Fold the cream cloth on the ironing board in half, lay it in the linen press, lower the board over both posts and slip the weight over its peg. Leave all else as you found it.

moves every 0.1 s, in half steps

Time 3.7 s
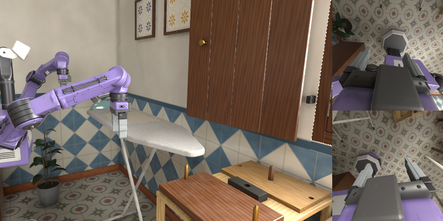C511 R455570483500600500543500410094e384544450 L346552616500600500543500410094e282530659

hold
R500496500 L500496500
R500488500e500488500 L500488500e500488500
R500476500e500476500 L500476500e500476500
R500460500e500460500 L500462500e500460500
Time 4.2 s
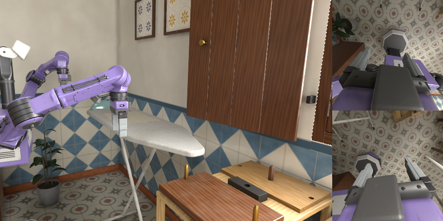C511 R455569483500600500543500410094e384543450 L346551616500600500543500410094e282528659

R500448500e500450500 L500448500e500450500
R500434500e499440504 L500434500e500440497
R500432500e499436504 L500432500e500438497
R500434500e499436504 L500434500e500438497
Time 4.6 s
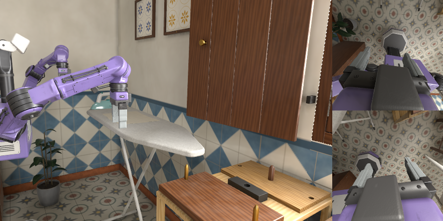C511 R455559483500600500543500410094e384534451 L347542616500600500543500410094e282519658

R498438499e499440502 L499438502e498440499
R500444500e498444499 L499444502e500444500
R500444500e500444500 L500444500e500444500
R500444500e500444500 L500444500e500444500
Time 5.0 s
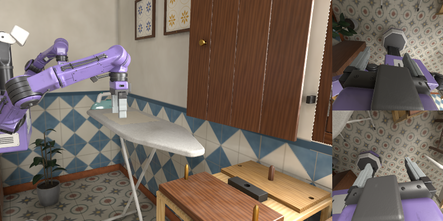C511 R455550483500600500543500410094e384524451 L346532616500600500543500410094e282510658

R500444500e500444500 L500444500e500444500
R500444500e500444500 L500444500e500444500
R500446500e501446498 L498446499e499446502
R499444502e500444500 L500444500e500444500
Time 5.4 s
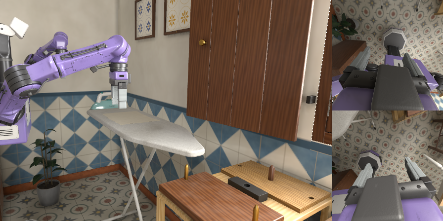C511 R455541483500600500543500410094e384516451 L346523616500600500543500410094e282501658

R500444500e500444500 L500444500e500444500
R500444500e500444500 L500444500e500444500
R500446500e500446500 L500446500e500444500
R500446500e500446500 L500446500e500446500
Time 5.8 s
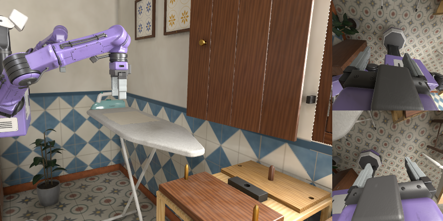C511 R455532483500600500543500410094e384507451 L346514616500600500543500410094e282492658

R500448500e500448500 L500448500e499446502
R500448500e500448497 L500448500e500448503
R500454500e499450494 L500454500e501450506
R500464500e500460493 L499466502e500460507
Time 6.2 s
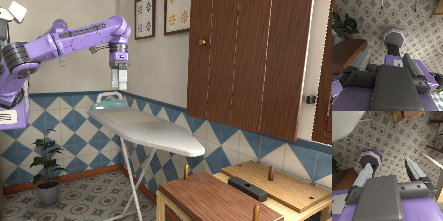C511 R455524483500600500543500410094e384498451 L347506616500600500543500410094e282484658

L499480502
hold
hold
R499498502
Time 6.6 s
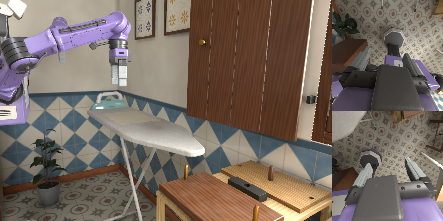C511 R456522483500600500543500410094e384495450 L346504616500600500543500410094e282481659

hold
hold
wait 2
L504502501501498498500
L514506505506496495500
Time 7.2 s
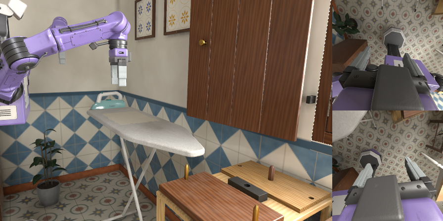C511 R455521483500600500543500410094e384495450 L346504616500600501543500410094e282481659

L526510511510492490500
L541516519516488484500
L553518525519484479500
L567522530522480472500
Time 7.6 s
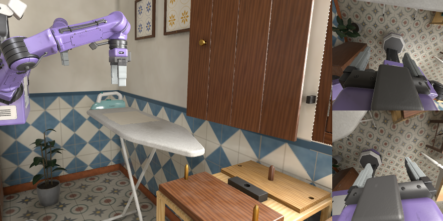C511 R455521483500600500543500410094e384495450 L352506619507599508548503412094e283481659

L579522534525478464500e511494495
L592522536528478456500e512494494
L605518535529478449500e514492490
L614512529528480444500e520494492
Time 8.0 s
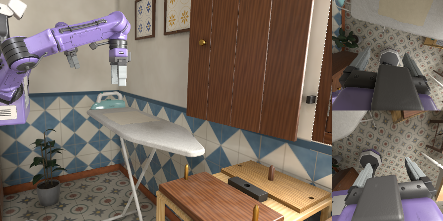C511 R455521483500600500543500410094e384495450 L365509624525594524559504419094e285480658

L623506520523484436500e522494493
L627500507521490429500e523494495
L631496487514500424500e526494494
L629494463507510421500e527496492
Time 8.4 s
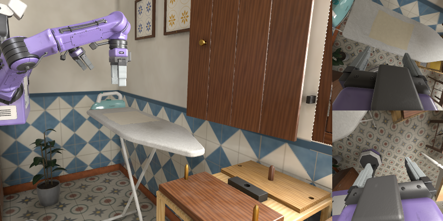C511 R455521483500600500543500410094e384495450 L385510626554576537564492424094e289478656

L622494434498522423500e530496492
L612498403487534428500e530498492
L594508370479548436500e533498491
L569524340469560446500e533500491
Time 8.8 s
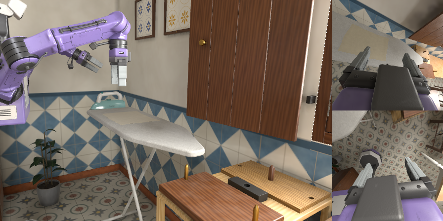C511 R455521483500600500543500410094e384495450 L404509614583549525545467417094e295478655

L535544314462572461500e536500491
L498566295456582479500e536500491
L459586287454588499500e536502491
L421600293454590517500e536504491
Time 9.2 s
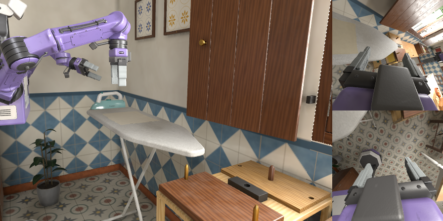C511 R455521483500600500543500410094e384495450 L407518584592535480503444417094e300477653

L396600314455588532500e533506494
L384590345462582544500e530506496
L384576384471572551500e526508498
L393568419482562556500e522508501
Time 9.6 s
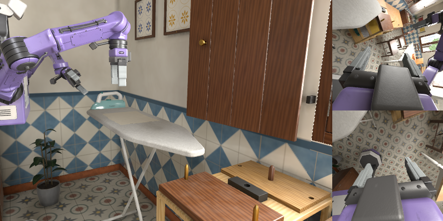C511 R455521483500600500543500410094e384495450 L391532557565541436483426435094e305478652

L401564452493550559500e519508501
L409570483506542561500e517508500
L417582510519532563500e516510502
L427586534531524561500e516510502
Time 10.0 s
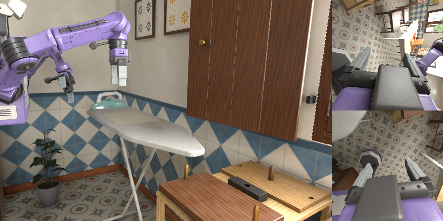C511 R455521483500600500543500410094e384495450 L376543551532556423491421439094e308479652

L438588557540514558500e517508500
L448588574549506552500e516506499
L461582587555498546500e514506500
L472576598558490539500e513506499
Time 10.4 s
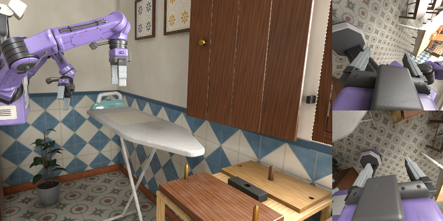C511 R455521483500600500543500410094e384495450 L367557561508578438509437423094e310481652

L484566606559484532500e513506499
L494556609559480524500e511504498
L501546606556480518500e511504498
L506538599554478511500e510504497
